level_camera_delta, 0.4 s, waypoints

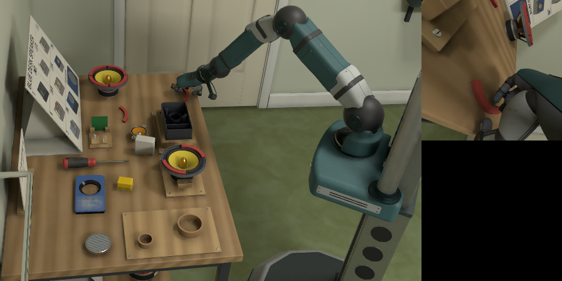R 47 1284 1809, 8 88 46, -99 0 16, 19, tips 17 23 106, 17 71 108, 7 44 74. Base. Camera 1278, 7 64 77, 99 -10 0

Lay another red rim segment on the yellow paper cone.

R499502500500501501501t500499500i500500500m500500500 B500500500
